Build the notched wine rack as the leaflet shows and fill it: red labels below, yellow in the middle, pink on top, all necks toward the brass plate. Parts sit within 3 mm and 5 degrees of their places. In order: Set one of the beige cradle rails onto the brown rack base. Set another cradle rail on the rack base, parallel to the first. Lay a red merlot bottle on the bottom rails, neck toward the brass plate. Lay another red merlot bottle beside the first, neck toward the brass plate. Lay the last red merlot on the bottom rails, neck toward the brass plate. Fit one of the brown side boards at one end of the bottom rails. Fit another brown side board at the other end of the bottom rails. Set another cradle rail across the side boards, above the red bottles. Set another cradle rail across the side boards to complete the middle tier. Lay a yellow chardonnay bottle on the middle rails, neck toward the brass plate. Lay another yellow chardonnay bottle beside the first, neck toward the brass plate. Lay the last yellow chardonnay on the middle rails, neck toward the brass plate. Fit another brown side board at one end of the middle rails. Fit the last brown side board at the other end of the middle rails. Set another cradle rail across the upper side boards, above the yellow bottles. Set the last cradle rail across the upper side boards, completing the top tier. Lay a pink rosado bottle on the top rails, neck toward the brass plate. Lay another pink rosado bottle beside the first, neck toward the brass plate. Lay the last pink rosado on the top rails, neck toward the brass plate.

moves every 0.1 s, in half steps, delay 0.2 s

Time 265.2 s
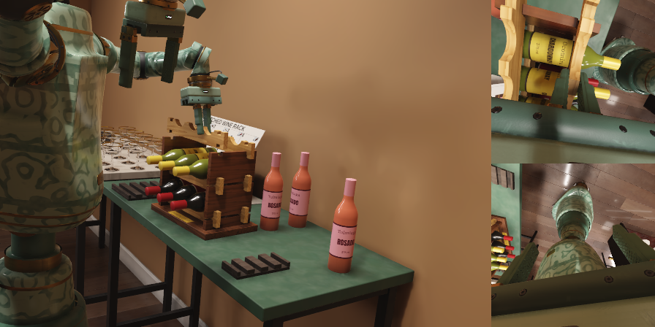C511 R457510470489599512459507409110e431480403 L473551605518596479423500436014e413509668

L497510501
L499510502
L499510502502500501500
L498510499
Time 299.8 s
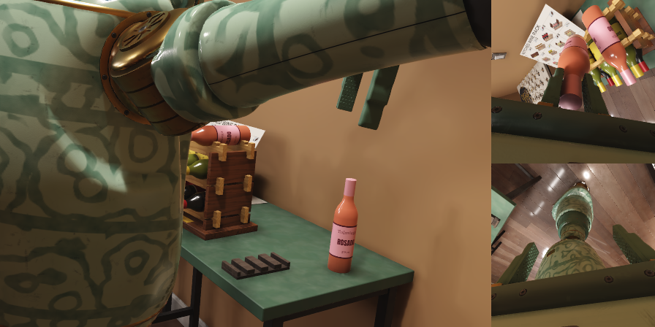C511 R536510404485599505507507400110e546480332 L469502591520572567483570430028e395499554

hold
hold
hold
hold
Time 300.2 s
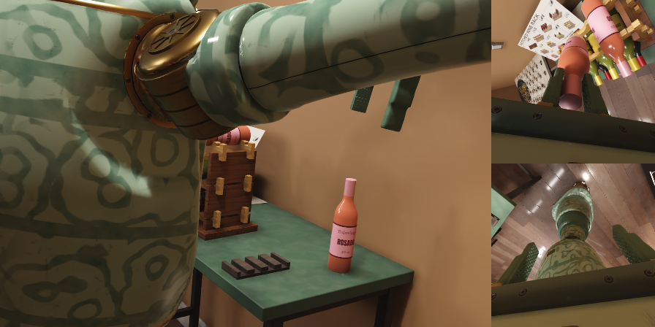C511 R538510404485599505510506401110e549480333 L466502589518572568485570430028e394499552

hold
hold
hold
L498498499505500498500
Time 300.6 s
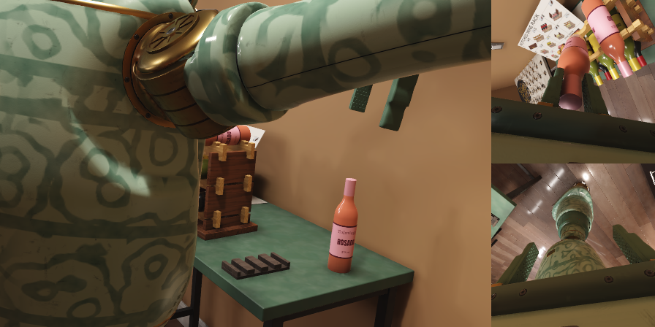C511 R538510404485599505509507401110e549480333 L466502589518572568485570430028e394499552

L497498501508500497500
L494502504513498497500
L492506507517498497500
L488510510522498495500
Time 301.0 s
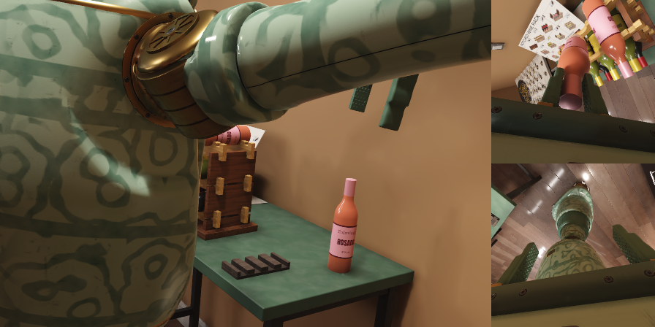C511 R538510404485599505509506401110e549480333 L466502590519570569486572432028e392500551

L487514513528498494500
L484518519532496494500
L481522520537496494500
L481522520539496493500
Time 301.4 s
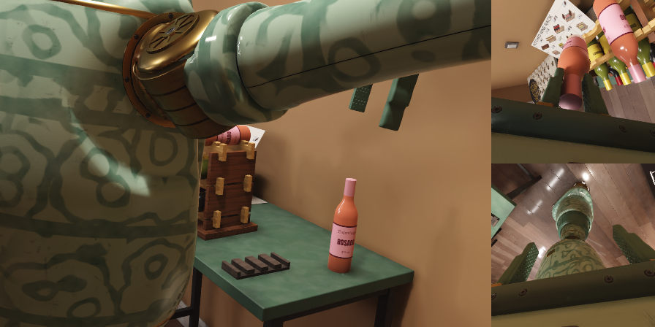C511 R538510404485599505509506401110e549480333 L464506593520557580490582444028e384499547

L479522519539496493500
L479522519538496492500
L479522519538496492500
L482522518537498494500
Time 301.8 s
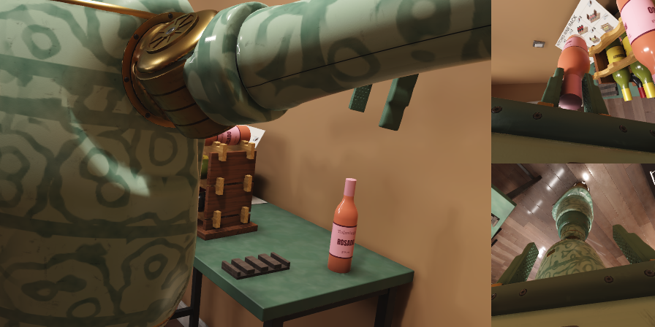C511 R538510404485599505509506401110e549480333 L461511597521533592496594467029e377497543

L483522516536500495500
L486524515531506495500
L488524512526512493500
L491524509521518495500
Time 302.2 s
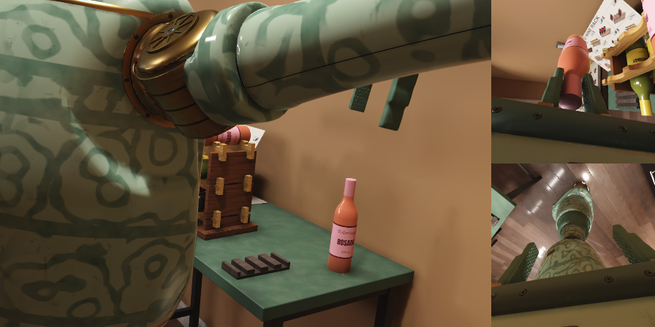C511 R538510404485599505509506401110e549480333 L458517602522509597501600491029e375496542

L492524507517522497500
L496528504513528497500
L498528504508532497500
L498528504505534498500
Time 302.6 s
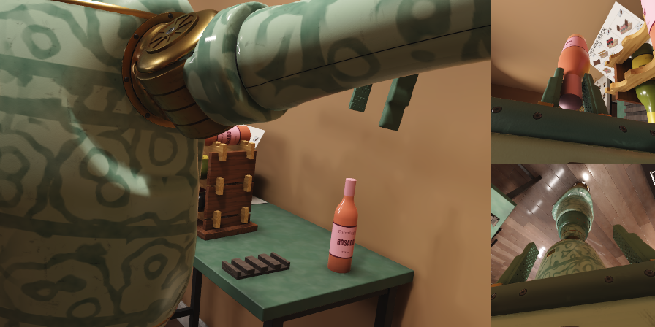C511 R538510404485599505509506401110e549480333 L457524604536497593503600501029e372493539

L498528504505534498500
L497530501505534498500
L498530499505532498500
L500528500504528497500
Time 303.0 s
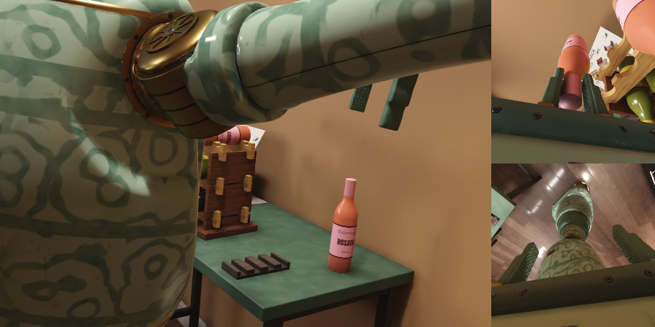C511 R538510404485599505509507401110e549480333 L457531604559496580504600501028e371490537

L500526500504522497500
L500520500504516497500
L498516499504510497500
L499510497504506496500
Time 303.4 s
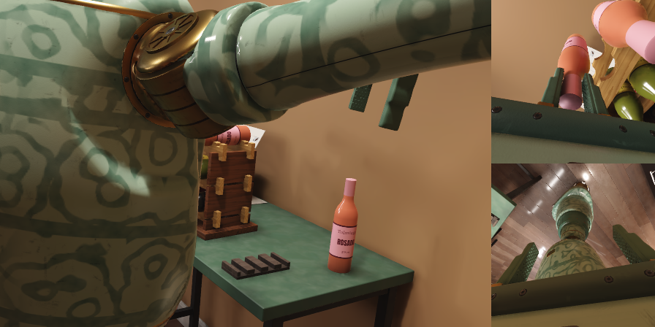C511 R538510404485599505509506401110e549480333 L457539605574497567504600500028e372491538

L499506497
hold
hold
hold
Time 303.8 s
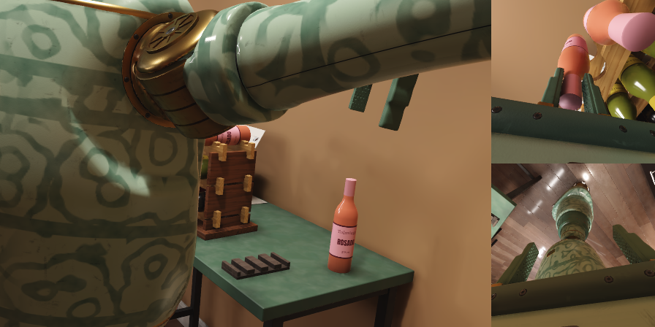C511 R538510404485599505509506401110e549480333 L457542605577497564504600500028e372493539

hold
L501494498504502493500
L501496498504500493500
L501498498
L501502498504496497500
